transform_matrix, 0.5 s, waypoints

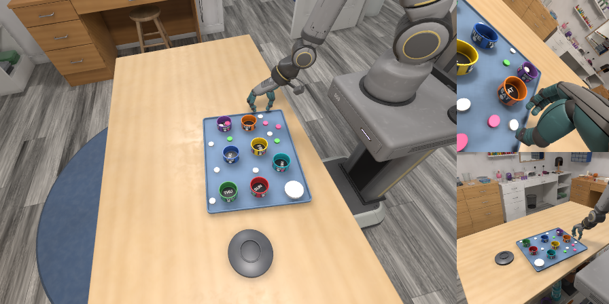R 388 -113 54, 0 0 -100, 96 -29 0, 31, tips 12 17 104, 20 61 105, 5 61 105. Base. Camera 597 437 606, -8 -58 -81, -97 23 -6
matrix: 0.289 0.957 0.002 0.388 0.957 -0.289 0.002 -0.113 0.003 0.002 -1.000 0.054; gripper: 0.031; thumb: 0.012 0.017 0.104; index: 0.020 0.061 0.105; middle: 0.005 0.061 0.105
base: 0.000 0.000 0.000

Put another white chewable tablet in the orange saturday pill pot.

matrix: 0.289 0.957 -0.005 0.388 0.957 -0.289 0.000 -0.114 -0.001 -0.005 -1.000 0.019; gripper: 0.021; thumb: 0.012 0.022 0.104; index: 0.020 0.055 0.105; middle: 0.005 0.057 0.105
